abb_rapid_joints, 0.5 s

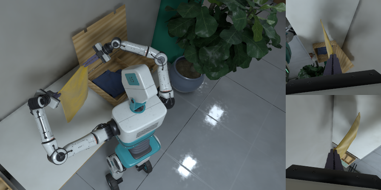R joints 144 7 -119 68 -9 51 104, 486 155 1340, 19 76 -62, -82 -22 -53, 3. L joints 35 106 7 94 137 -91 135, 371 392 1299, 49 -52 -70, 83 51 21, 3. Torso joints 376. Base. Camera -505 532 2528, 42 -40 -82, -54 -83 13
T_ROB_R: MoveAbsJ [144.3,6.9,-118.6,67.8,-8.7,51.4,104.3], vmax, fine, tool0;
T_ROB_R: g_MoveTo 2.7;
T_ROB_L: MoveAbsJ [34.5,105.7,7.1,94.5,137.1,-90.9,134.7], vmax, fine, tool0;
T_ROB_L: g_MoveTo 2.7;
Set_torso [375.8];
Set_base [0.0,0.0,0.0];

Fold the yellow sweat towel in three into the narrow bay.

T_ROB_R: MoveAbsJ [145.8,8.8,-120.3,66.4,-9.8,53.9,105.1], vmax, fine, tool0;
T_ROB_R: g_MoveTo 0.1;
T_ROB_L: MoveAbsJ [13.6,122.0,20.4,92.2,138.3,-81.8,128.1], vmax, fine, tool0;
T_ROB_L: g_MoveTo 0.1;
Set_base [-0.2,0.1,0.0];
